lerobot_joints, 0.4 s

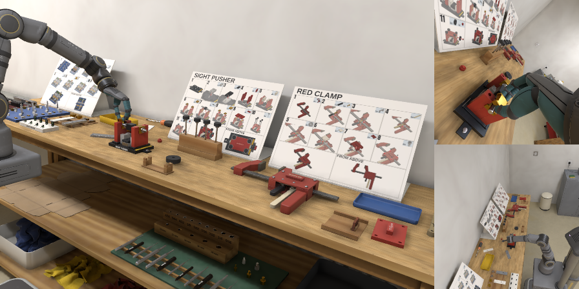R joints -12 12 -26 110 -48 58 101, 432 -205 105, -3 -15 -99, 4 -99 15, 18, tips 13 23 105, 19 54 105, 5 53 106. Torso joints 494. Base. Camera -484 -1229 422, 80 53 -28, 56 -82 7
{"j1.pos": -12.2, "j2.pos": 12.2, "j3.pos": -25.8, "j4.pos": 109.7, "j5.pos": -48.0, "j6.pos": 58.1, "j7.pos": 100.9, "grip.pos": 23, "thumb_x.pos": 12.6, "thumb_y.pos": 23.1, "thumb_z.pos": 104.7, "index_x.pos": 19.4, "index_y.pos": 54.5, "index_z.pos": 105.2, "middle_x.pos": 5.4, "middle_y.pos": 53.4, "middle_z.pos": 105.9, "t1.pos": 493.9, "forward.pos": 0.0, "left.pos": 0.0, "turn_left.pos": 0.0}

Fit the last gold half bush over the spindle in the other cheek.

{"j1.pos": -7.7, "j2.pos": 12.0, "j3.pos": -25.4, "j4.pos": 106.7, "j5.pos": -37.8, "j6.pos": 56.5, "j7.pos": 89.4, "grip.pos": 4, "thumb_x.pos": 12.6, "thumb_y.pos": 35.4, "thumb_z.pos": 101.6, "index_x.pos": 19.3, "index_y.pos": 50.6, "index_z.pos": 104.4, "middle_x.pos": 4.6, "middle_y.pos": 46.0, "middle_z.pos": 103.6, "t1.pos": 493.9, "forward.pos": 0.0, "left.pos": 0.0, "turn_left.pos": 0.0}
